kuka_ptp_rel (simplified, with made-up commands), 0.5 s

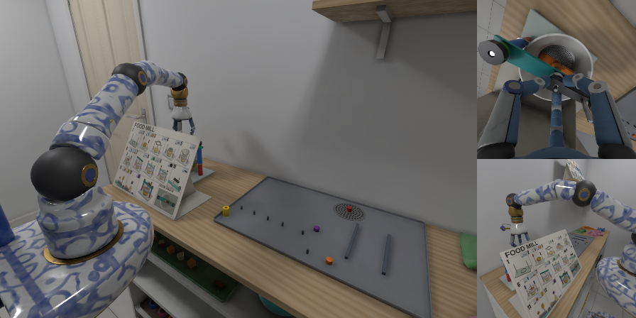R joints -29 54 -10 47 9 79 110, 619 264 182, 0 0 -100, 2 -100 0, 23, tips 0 -19 146, 17 10 146, -17 10 146. Torso joints 580. Base. Camera -93 -542 504, 76 53 -38, 57 -82 0

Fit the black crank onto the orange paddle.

GRIP(29.7)
SET_thumb({thumb_x 0.0, thumb_y -9.8, thumb_z 3.0})
SET_index({index_x 16.9, index_y 6.3, index_z 7.1})
SET_middle({middle_x -17.1, middle_y 6.5, middle_z 7.2})
